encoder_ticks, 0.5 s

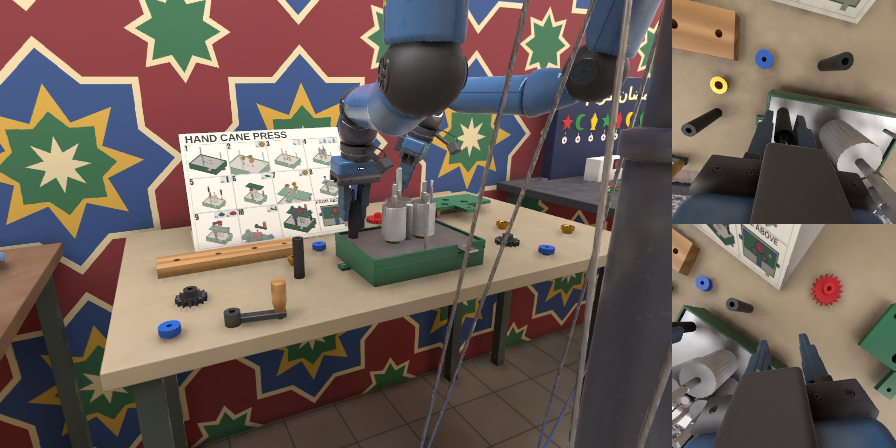R joints -18 7 84 9 -73 -28, 514 -36 132, 24 24 -94, 71 -71 0, 42. L joints -14 -7 96 -2 -80 13, 422 142 105, 17 0 -99, -1 -100 0, 30. Torso joints 845. Base. Camera -348 511 337, 88 -38 -29, -40 -92 -2
1840,2130,3000,2153,1216,1728,42,1893,1974,3142,2024,1135,2201,30,845,0,0,2048

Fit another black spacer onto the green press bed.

1817,2139,2993,2145,1217,1752,39,1894,1971,3182,2024,1098,2199,32,845,0,0,2048
